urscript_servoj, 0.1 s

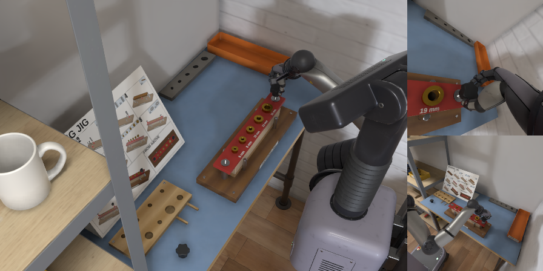R joints 138 124 63 106 49 79 -147, 322 -572 143, 0 0 -100, 64 -77 0, 37, tips 12 15 104, 20 64 105, 5 64 105, -8 36 46. Torso joints 807. Base. Camera 124 531 1113, 26 -62 -74, -92 -39 0
servoj([2.4041, 2.1681, 1.0923, 1.8539, 0.8501, 1.3721, -2.5628])
rq_move(139)
set_thumb([0.012, 0.015, 0.104])
set_index([0.020, 0.064, 0.105])
set_middle([0.005, 0.064, 0.105])
set_ring([-0.008, 0.036, 0.046])
set_torso([0.807])
set_base([0.000, 0.000, 0.0000])

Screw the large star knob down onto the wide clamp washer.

servoj([2.4016, 2.1741, 1.0907, 1.8545, 0.8480, 1.3663, -2.5649])
rq_move(185)
set_thumb([0.013, 0.027, 0.102])
set_index([0.019, 0.058, 0.104])
set_middle([0.005, 0.058, 0.104])
set_ring([-0.008, 0.037, 0.047])
